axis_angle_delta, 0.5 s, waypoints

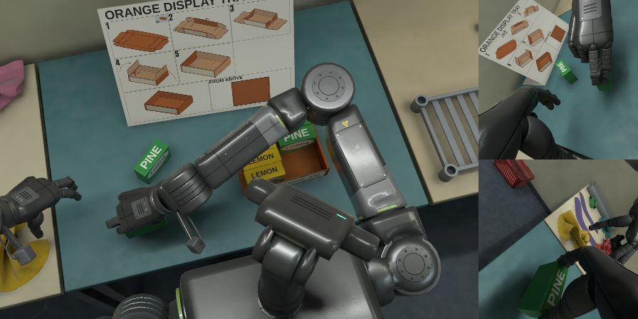R 296 213 877, 26 3 -97, -12 99 0, 88, tips 16 -4 125, 23 100 126, 6 98 126, -10 41 57, -21 40 52. L 335 377 917, -1 0 -100, -64 77 0, 88, tips 15 5 125, 24 -98 126, 6 -98 125, -10 -40 66, -22 -39 60. Base. Camera -30 90 1939, 36 -9 -93, -24 -97 1

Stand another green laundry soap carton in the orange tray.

right position: 1.2 -6.0 4.9; rotation: -0.05 0.01 -1.00 28.7; gripper: 7.3; thumb: -0.1 1.5 0.2; index: 0.0 -0.7 0.2; middle: -0.1 -0.6 0.0; ring: -0.1 0.2 -0.2; little: 0.0 0.0 0.0
left position: 0.0 0.0 0.0; gripper: 8.8; thumb: 0.0 -0.1 0.0; index: 0.0 -0.1 0.0; middle: 0.0 0.0 0.0; ring: 0.0 0.0 0.0; little: 0.1 0.0 0.0
base: 0.0 0.0 0.0
